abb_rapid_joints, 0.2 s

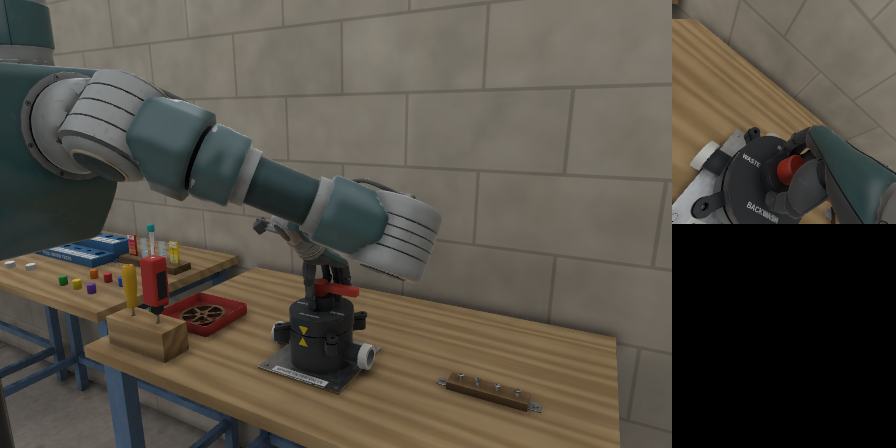R joints 51 53 -76 115 27 -69 70, 509 -144 144, -1 -1 -100, 100 -1 -1, 47, tips 15 12 125, 21 75 125, 4 75 125, -12 69 122, -28 90 109. Torso joints 842. Base. Camera -272 -641 538, 84 49 -24, 50 -86 -1
MoveAbsJ [50.9,52.5,-76.0,115.0,27.1,-68.8,70.0], vmax, fine, tool0;
g_MoveTo 47.5;
Set_thumb [15.0,12.1,124.6];
Set_index [21.4,74.5,125.3];
Set_middle [4.1,74.7,125.3];
Set_ring [-12.3,68.8,121.7];
Set_little [-28.0,90.3,108.9];
Set_torso [841.8];
Set_base [0.0,0.0,0.0];

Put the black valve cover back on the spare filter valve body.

MoveAbsJ [50.6,52.4,-75.9,114.9,26.8,-68.7,70.4], vmax, fine, tool0;
g_MoveTo 32.9;
Set_thumb [15.6,27.3,123.2];
Set_index [20.4,65.7,124.3];
Set_middle [3.8,69.7,124.2];
Set_ring [-12.3,68.7,121.7];
Set_little [-27.9,90.5,109.0];
Set_base [0.1,-0.1,0.0];
